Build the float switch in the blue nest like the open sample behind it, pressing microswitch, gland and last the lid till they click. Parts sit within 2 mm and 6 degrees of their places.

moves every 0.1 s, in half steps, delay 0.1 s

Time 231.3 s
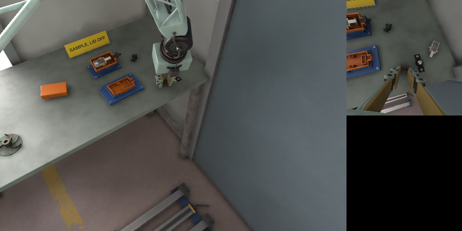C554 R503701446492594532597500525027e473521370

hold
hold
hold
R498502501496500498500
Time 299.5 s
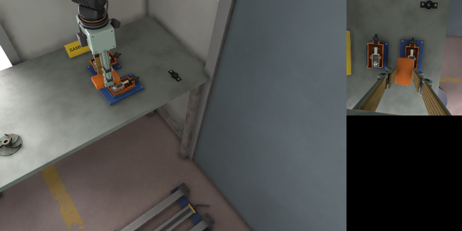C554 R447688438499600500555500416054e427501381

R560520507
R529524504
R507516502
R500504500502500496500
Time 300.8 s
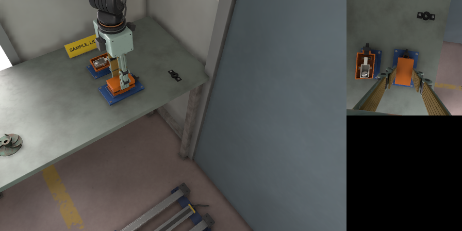C554 R458692439500600500559500419054e436507382

R500508500
R500510500
R500510500
R500512500
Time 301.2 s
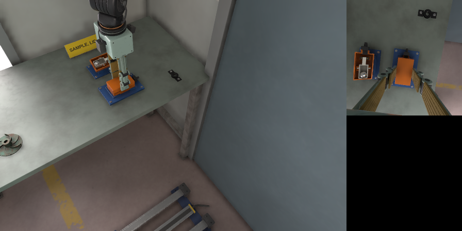C554 R458695439500600499559500419054e436509383

R500518500
R500522500
hold
hold
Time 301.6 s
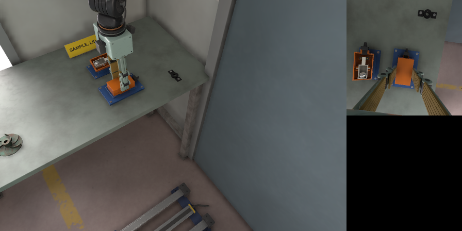C554 R458695439500600499559499419054e436509383

hold
R500516500
R500510500
R500506500
R500502500
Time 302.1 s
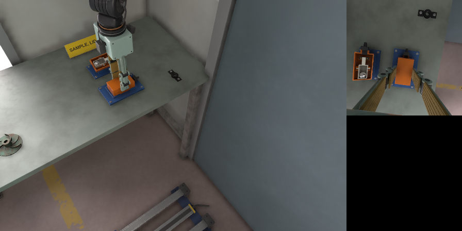C554 R458695439500600499559500419054e436509383

R500500500
R499500498500500500515
hold
hold
hold
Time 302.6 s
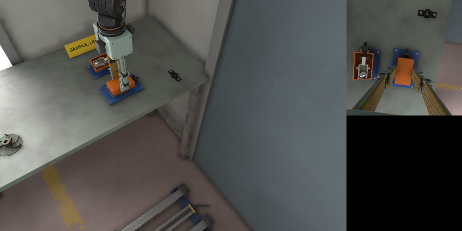C554 R458695439500600500559500419063e436509383

hold
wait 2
R500490500
R500474500
R499448498
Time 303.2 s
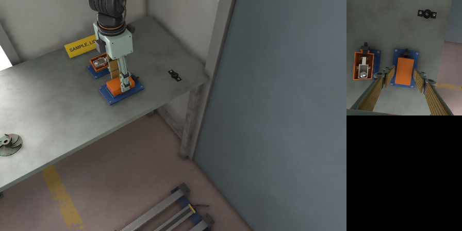C554 R458694439500600499559500419070e436508383

R496428493
R487416469
R478418448
R474432438
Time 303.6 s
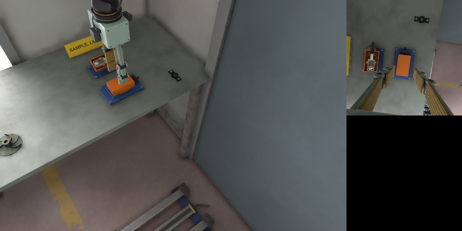C554 R457681436500600500559500419070e433497376

R476446440
R481466453
R487478469
R494492487
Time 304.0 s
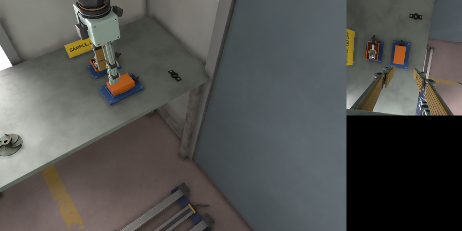C554 R452668424501600501559501419070e428484365

hold
hold
hold
hold
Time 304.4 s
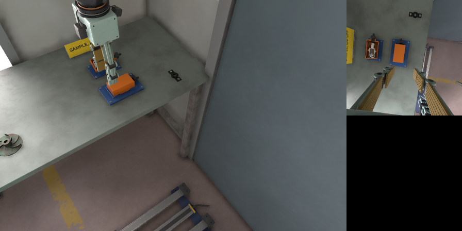C554 R451667423500600500559500419070e428483364

hold
hold
hold
hold
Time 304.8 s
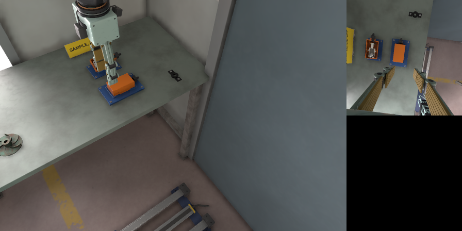C554 R451667423500600499559500419070e428483364

hold
hold
hold
hold
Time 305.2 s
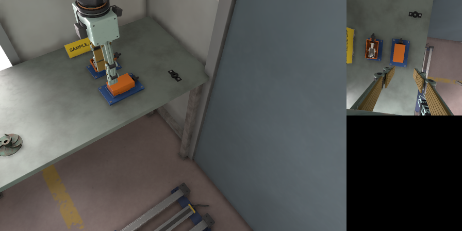C554 R451667423500600499559500419070e428483364

done
